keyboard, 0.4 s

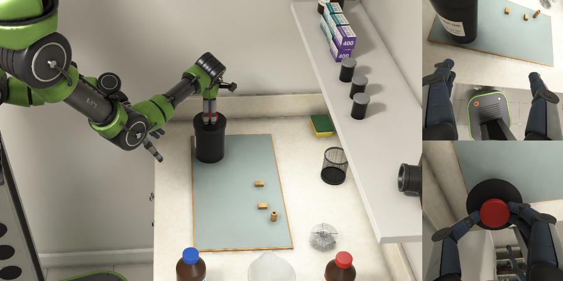R 2 1127 1454, 1 100 0, 0 0 -100, 41, tips 0 -27 143, 12 31 146, -12 31 145. L -158 1162 1341, 64 76 -7, 9 -16 -98, 126, tips 0 75 145, 12 -74 147, -12 -74 147. Base. Camera 1304, 0 65 76, 100 -1 0

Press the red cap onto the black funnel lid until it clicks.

R> d2 r20 w1 x15 L> d2 f1 w2
